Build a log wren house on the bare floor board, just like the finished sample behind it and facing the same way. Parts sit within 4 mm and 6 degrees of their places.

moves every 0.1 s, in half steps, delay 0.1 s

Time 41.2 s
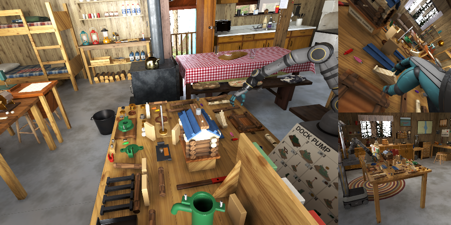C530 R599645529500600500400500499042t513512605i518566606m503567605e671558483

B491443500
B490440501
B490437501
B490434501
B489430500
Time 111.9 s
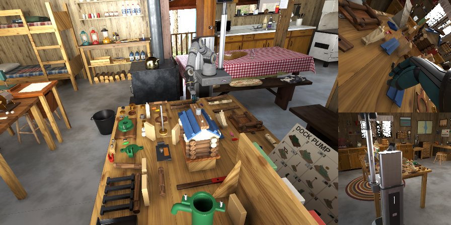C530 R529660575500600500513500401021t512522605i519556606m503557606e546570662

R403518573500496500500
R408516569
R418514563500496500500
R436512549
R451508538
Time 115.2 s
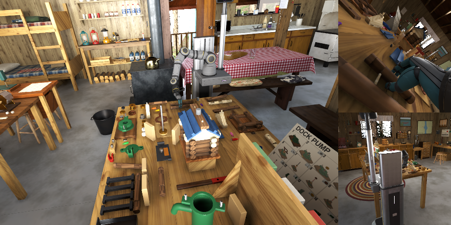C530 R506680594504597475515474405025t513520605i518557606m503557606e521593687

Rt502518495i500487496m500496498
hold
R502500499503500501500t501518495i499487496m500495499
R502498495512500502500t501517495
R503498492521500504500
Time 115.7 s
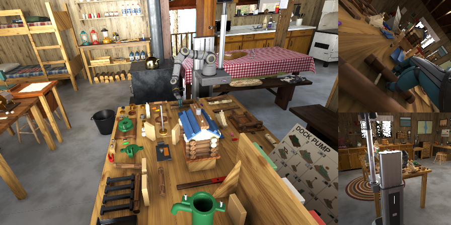C530 R506680594504597476515476404022t512522604i518556606m503557605e522592686

R503498488535500505500
R502496484546500507500
R504496479556500509500
R503494475564500512500
R504494472566500513500
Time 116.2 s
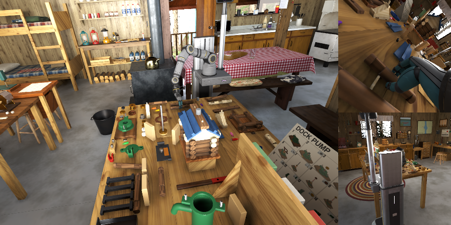C530 R507680593501600506516506402022t512522604i518556606m503557605e534583665

R502494473565500514500
R501496478559502512500
R503498481550502511500
R503502488541500509500
R502502490529500507500
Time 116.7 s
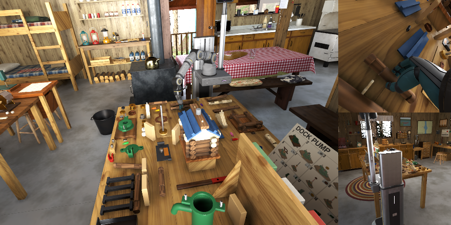C530 R507680590494589544514545412022t512522604i518556606m503557605e546592648

R502502495519500505500
hold
hold
hold
hold
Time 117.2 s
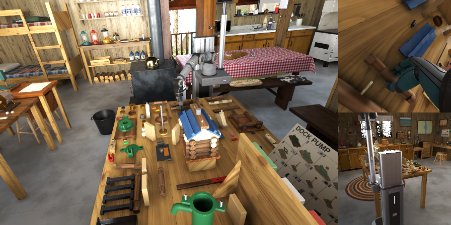C530 R507680589492586550513550415022t512522604i518556606m503557605e548596646

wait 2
Rt501509498i500494498m500497499
Rt500501500i500500501m500499500
Rt500499500i500501500m500501500
Rt500499500i500502500m500502500
Rt500499500i500503500m500503500
Rt500498500i500504500m500504500
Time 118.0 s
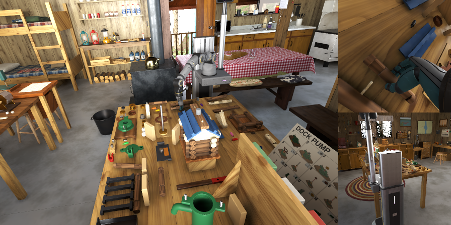C530 R507680589492586550513550415026t512518605i518556605m503558605e548596646

Rt501494500i500510500m500509500
Ri500512499m500510500
Rt501497500i500512500m500510501
Ri500511500m500509501
hold
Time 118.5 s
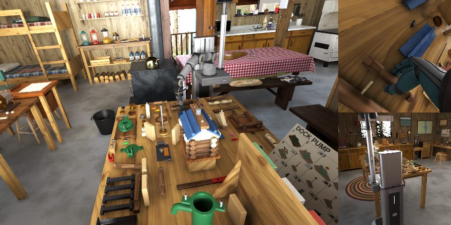C530 R507679589492586550513550415037t512514605i518562604m503563604e548596646

Ri500509501m500508502
R500506500495500498500i500509501
R501504502486500497500i500509501
R500506504474500496500i500509501
R500506504465500493500i500509501m500507501
R500506506456500493500
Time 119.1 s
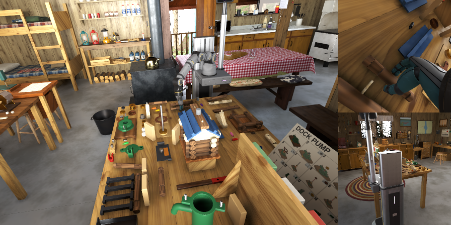C530 R507679590494590542514543411039t513514605i518565605m504566605e546590649

R499506509450500491500
R499504509450500491500m500504501
R499504509454500493500i501505500m500502501
R500502506461500495500m500500501
R500498504470500495500i500496500m500498500
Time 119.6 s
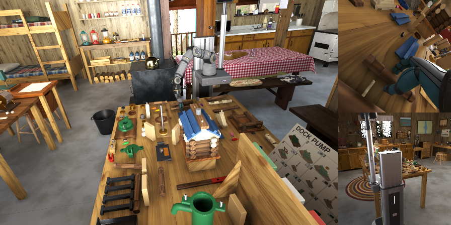C530 R507681590499599512516512402045t513514605i518572606m504571606e536584662

R499496503479500496500i500493500m500496500
Rm500495499
Rm500496499
hold
hold
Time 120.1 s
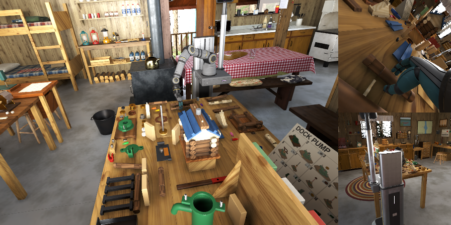C530 R507680590501600500516500401039t513514605i518565606m504565605e532584667

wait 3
Rt500505500i500494500m500495500
hold
Ri500494500m500495500
Rt500505500i500494500m500495500
Rt500505500i500494500m500495500
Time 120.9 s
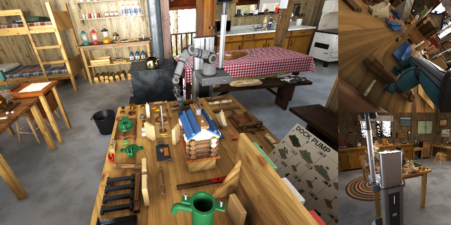C530 R507680590501600500516500401028t513519605i518558606m504559605e532584667

Rt500505500i500494500m500495500
Rt500502499i500498499m500499500
Rt500508498i499495498m500499499
Rt501514496i499492497m500497498
Rt501517495i499490497m500496498
R500488500t502516496
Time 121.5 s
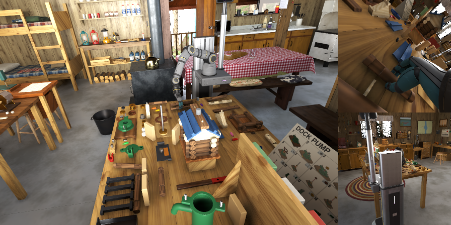C530 R507680590501600500516500401023t513521604i518556605m504557605e532584667

R500466500i500489497m500495499
R500436500
R500410500
R504384500
R507362501
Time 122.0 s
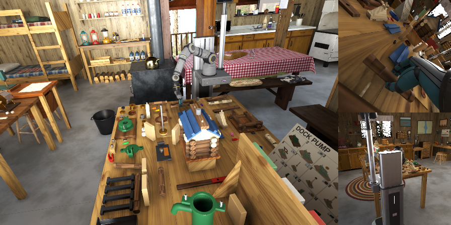C530 R507668591501600500516500401022t513521604i518555605m503557605e536577669

R528354505503492501500
R561362516505484502500
R601392525510472502500
R634432535512462503500
R658468540515456505500
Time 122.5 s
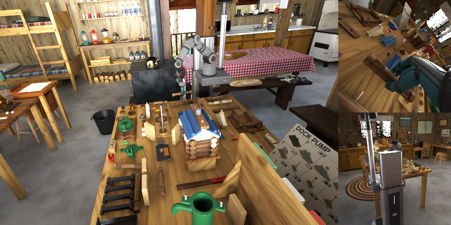C530 R516645593499600502525502403022t513521604i518555605m503557605e548560674

R668490544518452506500
R675498544518452506500
R676500541516450508500
R677500534516450508500
R679500524515448509500
